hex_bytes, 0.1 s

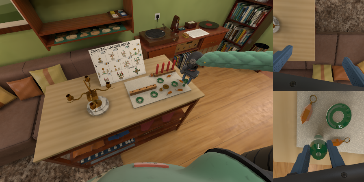R 366 640 611, 0 100 1, -64 -1 77, 36. L -724 150 290, 0 100 0, -99 0 -16, 110. Base. Head -9 50. Camera 706, -3 77 63, 100 4 0

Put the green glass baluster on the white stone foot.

84281E78B800800800C20800800800800800800000800800800800800
